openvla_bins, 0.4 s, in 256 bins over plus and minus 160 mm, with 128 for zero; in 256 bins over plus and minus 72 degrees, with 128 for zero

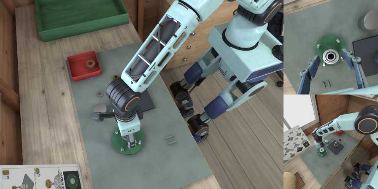R -52 146 697, -3 52 85, -36 -80 48, 76. Base. Camera 748, 3 -52 -85

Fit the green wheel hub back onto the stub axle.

128 131 134 128 128 128 141 128 128 128
